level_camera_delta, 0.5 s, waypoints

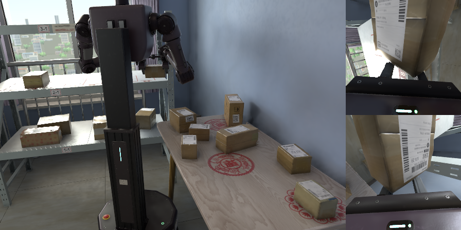R -54 322 1925, 5 73 68, 4 -68 73, 40. L -227 323 1934, 2 73 68, -4 68 -73, 40. Base. Camera 704, -1 34 94, 100 3 0

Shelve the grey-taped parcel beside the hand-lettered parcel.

R492498498501499500500 L510496497500500499499 B503504510
